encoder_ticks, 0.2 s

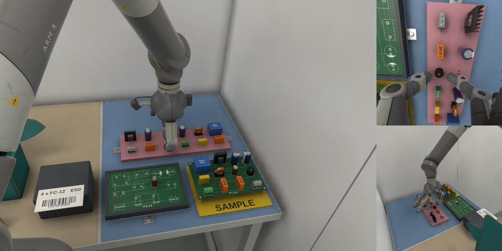R joints 17 46 -9 95 -2 46 -50, 592 -233 48, -1 0 -100, 99 14 -1, 31, tips 0 -28 176, 30 124 157, 0 26 178, -30 124 157. Torso joints 831. Base. Camera -66 -209 633, 77 -10 -63, -8 -100 6
2242,2574,1949,3132,2021,2571,1474,31,0,-28,176,30,124,157,0,26,178,-30,124,157,831,0,0,2048

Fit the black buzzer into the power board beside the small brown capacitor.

2244,2583,1951,3132,2025,2559,1476,30,0,-26,176,30,124,157,0,24,178,-30,124,157,831,0,0,2048
